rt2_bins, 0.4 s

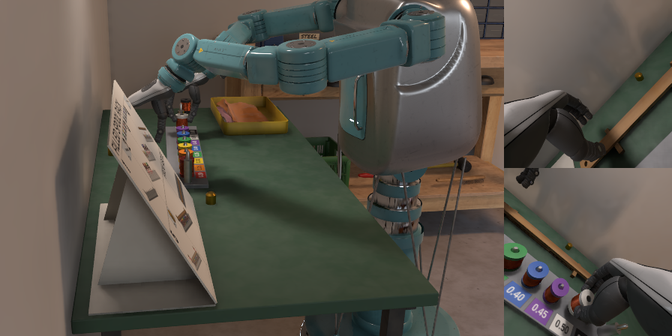R 564 -174 71, 7 -1 -100, 99 -11 7, 26, tips 14 25 124, 21 65 125, 4 67 126. L 671 109 105, 3 0 -100, -99 10 -3, 48, tips 15 -16 125, 22 -78 125, 4 -78 126. Base. Camera 691 1512 535, -18 -92 -34, -98 18 3

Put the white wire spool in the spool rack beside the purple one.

0 128 128 120 128 128 128 226 128 128 128 128 128 128 128 128 128 128 128 128 128 128 128 128 128 128 128 128 128 128 128 128 128 128 128 128
